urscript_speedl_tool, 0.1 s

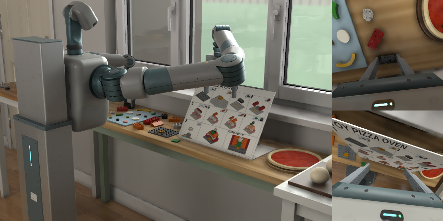R 235 450 1930, 0 100 0, 81 0 -59, 128. L -220 671 2590, 0 100 0, -69 0 73, 63. Base. Camera 692, 0 26 96, 100 0 0

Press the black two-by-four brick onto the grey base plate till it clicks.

speedl(in_tool([0.000, 0.000, 0.000, 0.00, 0.00, 0.00]), a=5) # right
rq_move(0) # right
speedl(in_tool([0.000, 0.000, 0.000, 0.00, 0.00, 0.00]), a=5) # left
rq_move(153) # left
set_base([0.000, 0.000, 0.00])
